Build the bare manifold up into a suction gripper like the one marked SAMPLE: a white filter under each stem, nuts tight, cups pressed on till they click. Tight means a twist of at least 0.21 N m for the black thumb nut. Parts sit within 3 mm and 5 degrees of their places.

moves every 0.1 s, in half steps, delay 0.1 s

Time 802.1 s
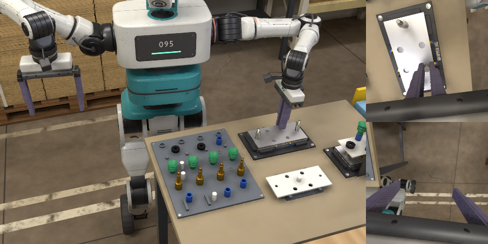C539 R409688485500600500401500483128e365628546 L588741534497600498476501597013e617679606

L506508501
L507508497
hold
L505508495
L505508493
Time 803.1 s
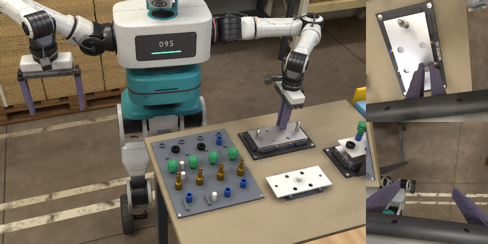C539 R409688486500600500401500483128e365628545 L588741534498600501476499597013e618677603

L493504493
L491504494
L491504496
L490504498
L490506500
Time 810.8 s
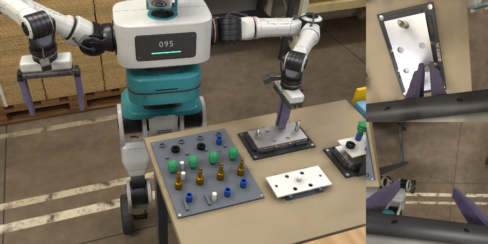C539 R409688485500600500401500483128e365628546 L588741534498600499475501597013e617678604

L502508500
hold
L499506504
hold
L499508506
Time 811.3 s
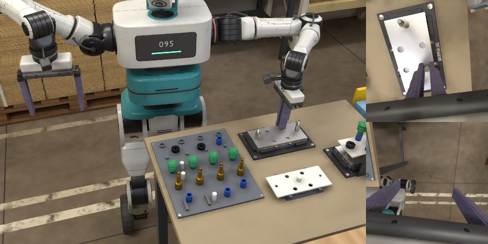C539 R409688485500600500401500483128e365628546 L588741534498600498475501597013e617678604

L498506508
L498506510
L498508510
L500508512
L499508514
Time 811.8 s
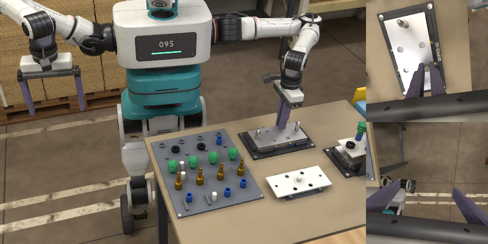C539 R409688485500600500401500483128e365628545 L588741534498600497475502597013e617678605

L499508514
L501508516
L503508515
L502508511
L500508508
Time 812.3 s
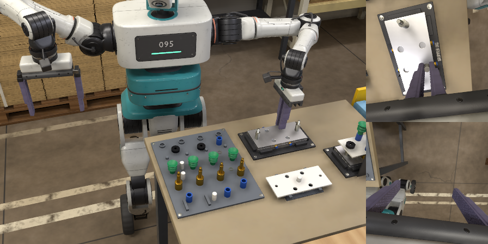C539 R409688485500600500401500483128e365628546 L588741534497600496475503597013e616679607

L499510504
L500508502
L498508500504502501500
hold
L498508498
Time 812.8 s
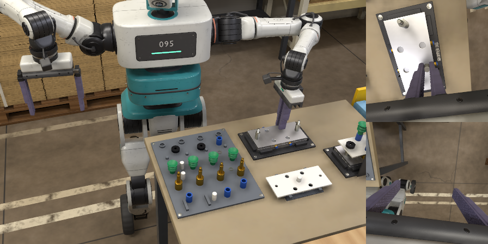C539 R409688485500600500401500483128e365628545 L588741534498600499475500597013e617678604

hold
L498506500
L500506500
L502506500
hold
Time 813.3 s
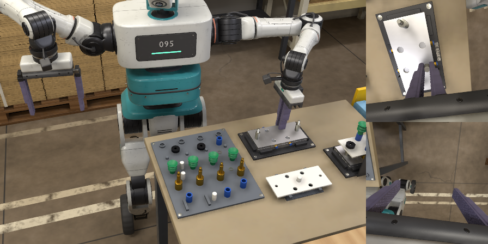C539 R409688485500600500401500483128e365628545 L588741534498600499476500597013e617678604

L504506501
L505506503
L507506504
hold
hold
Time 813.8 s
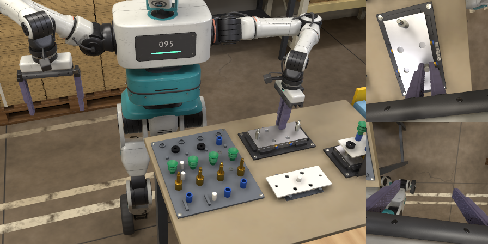C539 R409688485500600500401500483128e365628546 L588741534497600499476501597013e617678605

hold
L502502500500500500500
hold
hold
hold
L500500500500500500500
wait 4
L504504501503500495512
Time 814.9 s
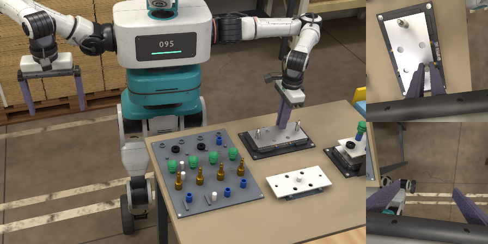C539 R409688485500600500401500483128e365628546 L588741534496600499476501597013e617678605

L508504502504500491500
L507492504
L506474501
L500450492
L482440476500498498500
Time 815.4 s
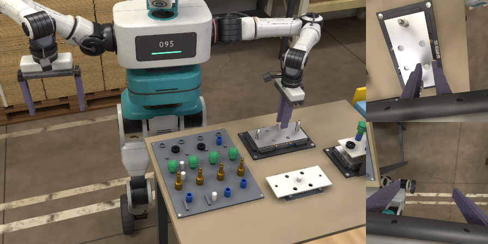C539 R410688485500600500401500483128e365628545 L589737534500600500476500597025e617677604

L460454453502494498500
L444474432502490500500
L436490422500488500500
L434498420500488500500e483448393
L433502419500488500500e474452395
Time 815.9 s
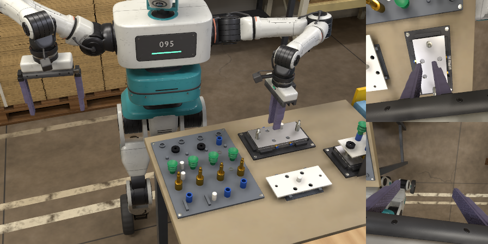C539 R409688485500600500401500483128e365628545 L574728516501600502467499595025e617663576

L433502417498488502500e465460399
L433504417498490502500
L435504418498490502500
L433502417498488502500
L433502417498488500500
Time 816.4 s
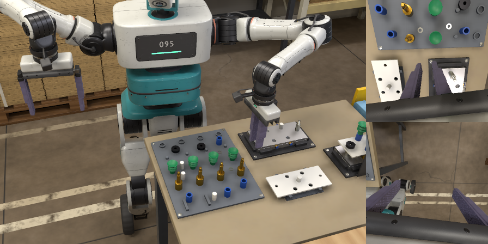C539 R409688485500600500401500483128e365628546 L558729496501600502458499591025e608656554

L435502418498490500500
L435504418498490502500
L435504418496490501500
L435502418496488499500e421496437
L437504418498486500500
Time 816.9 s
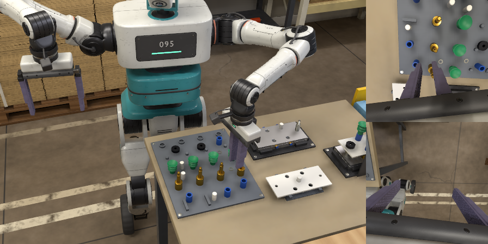C539 R409688485500600500401500483128e365628546 L540730474501600501449499586025e589655532

L438510420498486502500
L450528433498490502500
L463542450
L480544469
L493538486
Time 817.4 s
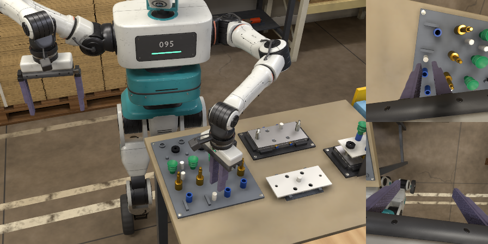C539 R409688485500600500401500483128e365628546 L526736457500600502442499581025e568660518

L501522496
hold
hold
hold
L498508498498500500500
L495518497498502500500
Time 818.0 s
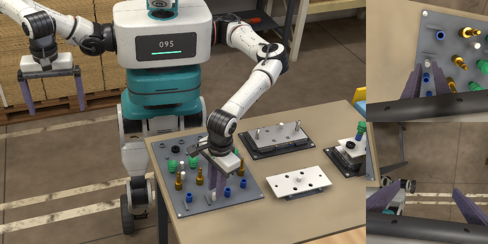C539 R409688485500600500401500483128e365628546 L525740456500600501442500582025e566662517

L496524499498502500500
L498522500
L500516500
L500510500
hold
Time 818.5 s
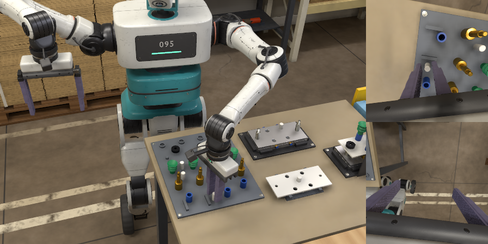C539 R409688485500600500401500483128e365628545 L524745455501600499443501582025e566665517

hold
L500500500500500500475
hold
hold
hold
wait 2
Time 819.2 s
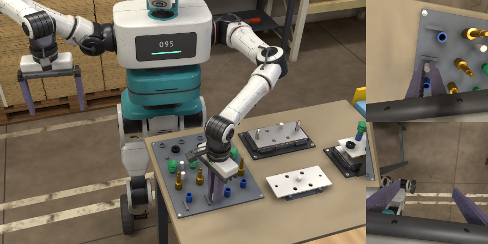C539 R409688485500600500401500483128e365628545 L525746455501600499443501582013e566665517

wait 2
L500484500
L500466500
L500440502
L502420502
L512408511
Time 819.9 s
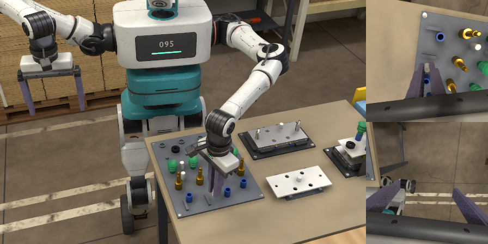C539 R409688485500600500401500483128e365628546 L524739456501600499443501582013e567662517

L526414524
L546446544
L565480562502498500500
L574504570e587488556
L575516572
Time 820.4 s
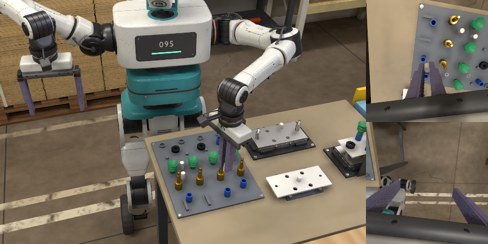C539 R409688485500600500401500483128e365628545 L534721465501600499442502582013e579652526

L575518572
L575518572502498500500
L575518572
L575518572
L576518570
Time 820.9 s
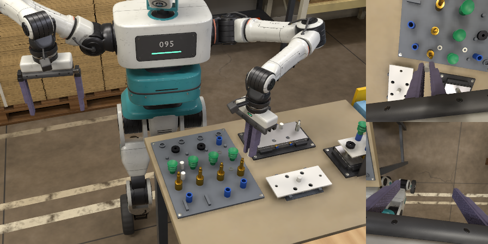C539 R409688485500600500401500483128e365628545 L554725484500600499441501581013e601654544

L576518570e551518584
L574518570
L574518570502498498500
L575518572
L574518570
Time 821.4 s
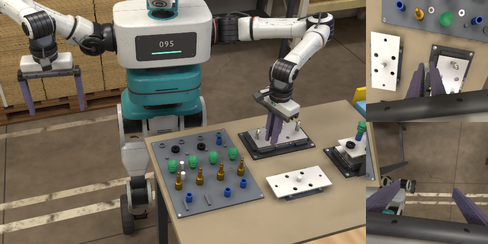C539 R409688485500600500401500483128e365628545 L575730504500600499441501581013e614661568

L569520565
L558524556
L541526539
L522526521500498500500
L509516508
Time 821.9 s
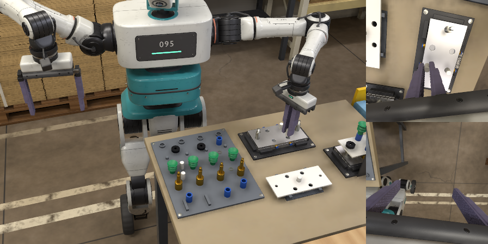C539 R409688485500600500401500483128e365628545 L591736520500600499441501581013e619671590

hold
hold
L500500500
L500504500
L500510500
L500512500
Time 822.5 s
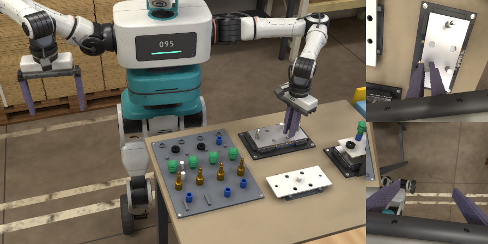C539 R409688485500600500401500483128e365628545 L592739521500600499440501580013e619672592

L500512500
L500512500
L500500500
hold
hold
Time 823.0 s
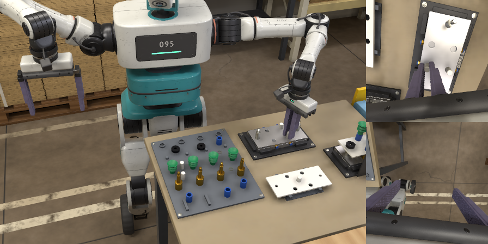C539 R410688485500600500401500483128e365628546 L593740521500600500440500580013e619672592

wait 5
L500502500
L500506500
L500508500
L500512500
L500510500
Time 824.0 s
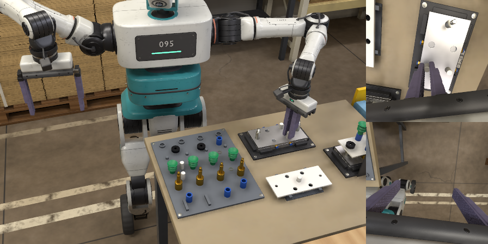C539 R409688485500600500401500483128e365628545 L592741521500600499440500580013e619672592

hold
hold
L502502500500500500513
hold
hold
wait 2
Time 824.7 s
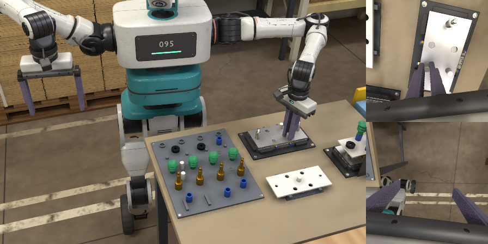C539 R409688485500600500401500483128e365628545 L592742521500600499440501580021e619672592

hold
hold
L500488500
L498472500
L495450497
L485436495
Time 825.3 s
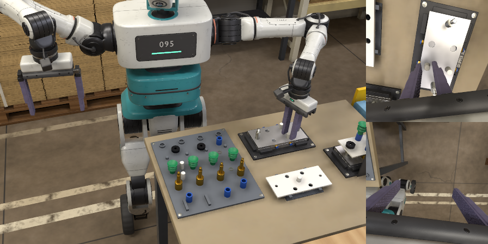C539 R409688485500600500401500483128e365628545 L592738521500600499440501580026e619672592

L458444486502504500500
L425460475502510498500
L407484467500512498500
L399502466500510500500e482460415
L397512465500510502500e475460411
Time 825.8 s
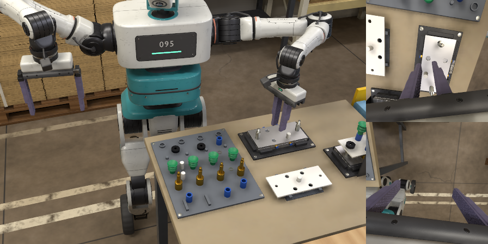C539 R409688485500600500401500483128e365628545 L578727516501600500445501583026e617665579

L399512464500510502500
L399514466500510502500
L397514463500510502500
L397512463500512502500e443478409
L397512465500512502500
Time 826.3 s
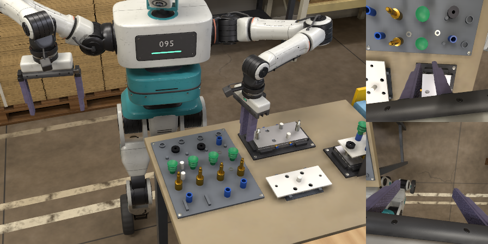C539 R409688485500600500401500483128e365628545 L547731505501600500454500589026e604656548

L397512463498510502500
L397512463498510502500
L399512464500510502500
L399512464500510502500
L403512466498510502500e415502444
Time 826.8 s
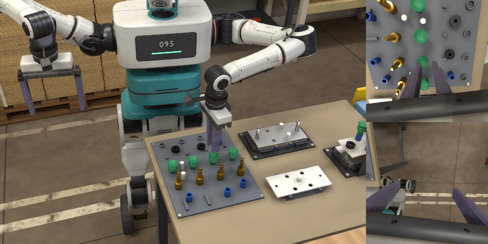C539 R409688485500600500401500483128e365628545 L519734495501600501463500593026e583655527

L409512467498510502500e419500455
L428510473498508502500
L453506482498506502500
L476502489
hold
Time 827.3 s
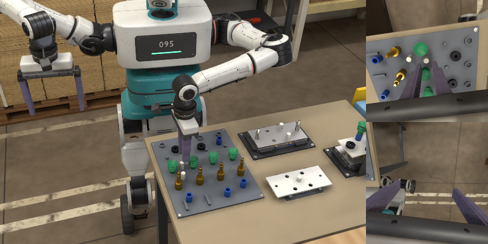C539 R409688485500600500401500483128e365628545 L501736489501600500470500595026e568656519

hold
hold
hold
L500514500
L500528500502500500500
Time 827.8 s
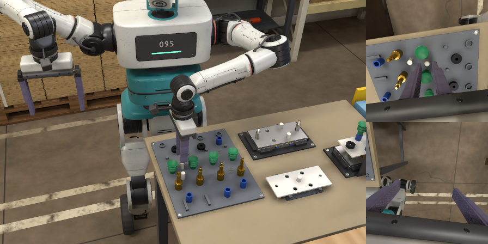C539 R409688485500600500401500483128e365628545 L500737488500600499470501595026e567656519

L500538500
L500538498
L500530500
L500516500
L500506500
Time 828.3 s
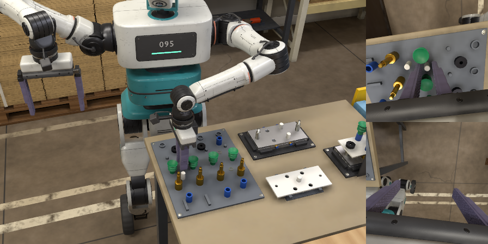C539 R409688485500600500401500483128e365628545 L500745488500600500470500595026e567661518

L500502500
hold
L500500500500500500475
hold
hold
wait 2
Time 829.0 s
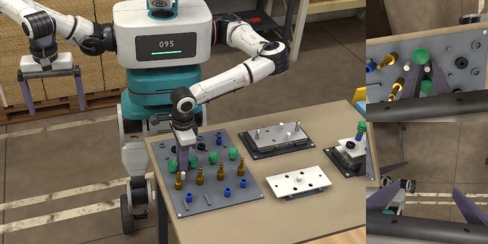C539 R409688485500600500401500483128e365628545 L500746488500600500470500595025e567661517

hold
hold
hold
L500484500
L502464500
L507438504
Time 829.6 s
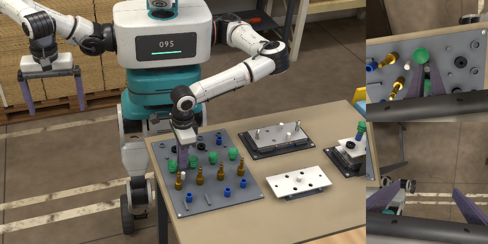C539 R409688485500600500401500483128e365628545 L500742488500600500470500595013e567659518

L520424512
L550442526
L579470542
L592486551e585488554
L596490552502498498500e586490562
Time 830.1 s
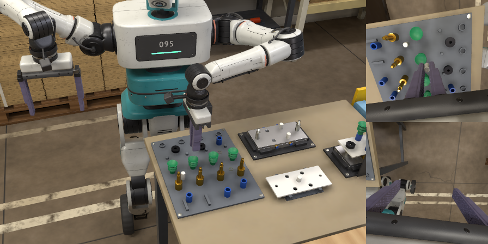C539 R409688485500600500401500483128e365628545 L513730495500600499470501595013e578653525

L595492554
L595494554
L596494552
L598492552500498498500
L598494552
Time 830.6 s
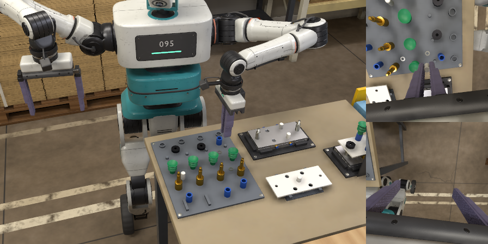C539 R409688485500600500401500483128e365628545 L541727511500600499469501595013e605655550

L596494552
L596492552502498498500
L598492552
L596498552
L589506546
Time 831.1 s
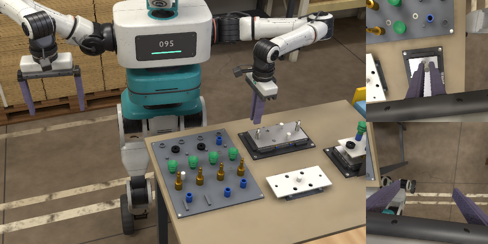C539 R409688485500600500401500483128e365628545 L564725524500600499468501595013e616663575

L561534533
L533560517
L513562505
L504546501
L500524500
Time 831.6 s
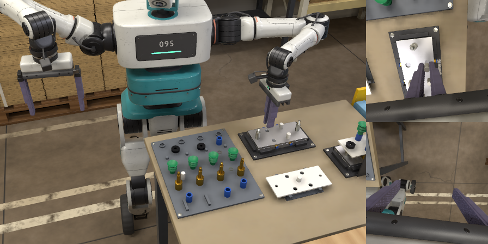C539 R409688485500600500401500483128e365628545 L576737530500600500468500595013e619672591

hold
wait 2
L500502500
L500504500
L500508500
L500508500
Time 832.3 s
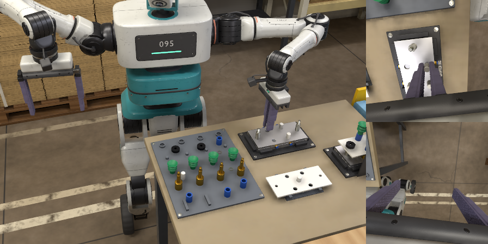C539 R409688485500600500401500483128e365628545 L576739530501600500468500595013e619672591

L500508500
L500510500
L500510500
L500510500
L500506500
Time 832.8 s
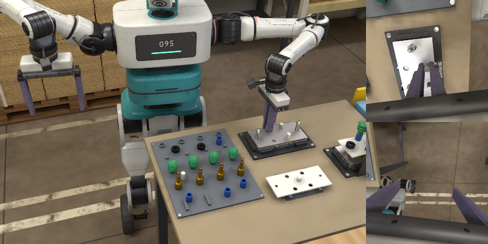C539 R409688485500600500401500483128e365628545 L576741530501600500468500595013e619673591

hold
hold
L500502500500498500512
hold
hold
hold
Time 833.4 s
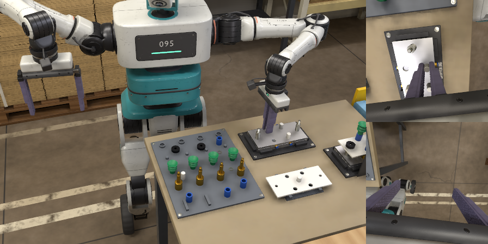C539 R409688485500600500401500483128e365628545 L576742530501600500467500594013e619673591

hold
hold
L500490500
L500476500
L498460498
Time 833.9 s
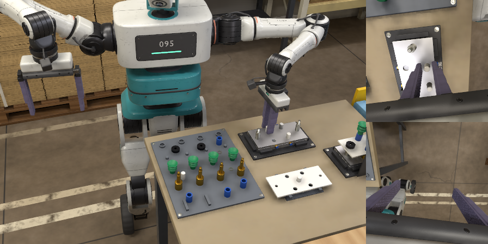C539 R409688485500600500401500483128e365628545 L576741530501600500467500594025e619673591

L495444495
L480440486500498500500e496474469
L460452474500494500500e494458446
L443472460502490500500e489456420
L429494449502484500500e481456402
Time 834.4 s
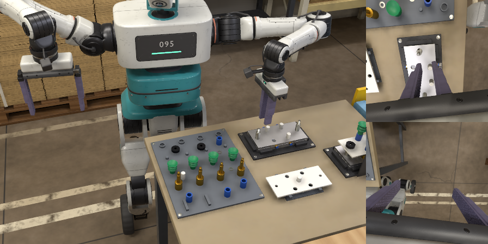C539 R409688485500600500401500483128e365628545 L568727524501600500463500593025e617665580

L418508443500482502500
L414512440498482502500
L414512438500482502500
L413514438500482502500
L413514438498482502500
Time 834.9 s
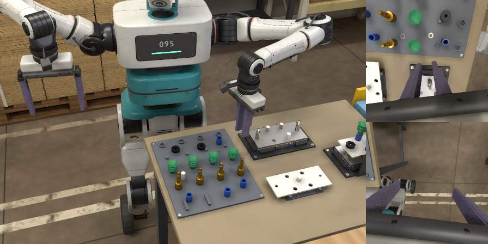C539 R409688485500600500401500483128e365628546 L545730508501600501447499585025e606656551

L413512438498482502500e430486413
L413512438498482502497e426490420
L414514438498482502497e423496427
L413514436498482502500
L415514436498482502497
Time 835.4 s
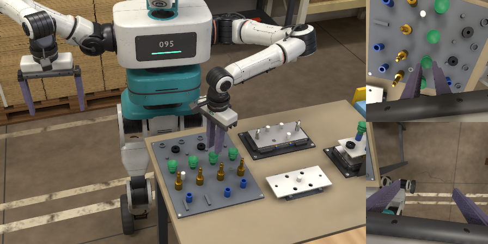C539 R409688485500600500401500483128e365628546 L524733493500600501435500576022e589654532

L416512438498482502500
L420512443498484500500
L434510452498486500500
L454508464498490502500
L476504479
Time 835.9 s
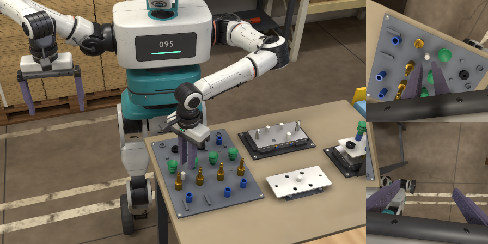C539 R409688485500600500401500483128e365628546 L503736478501600501424500565022e566657518

L492502490498498502500
hold
hold
hold
L500512500
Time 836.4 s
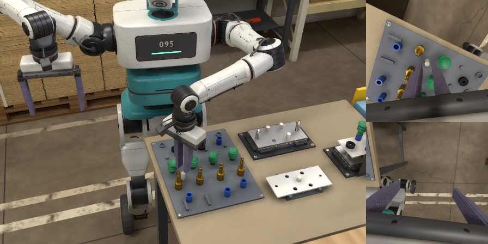C539 R409688485500600500401500483128e365628546 L501737477500600500423500564022e563658517

L500528500
L500538500
L500538498
L500528498
L500516500
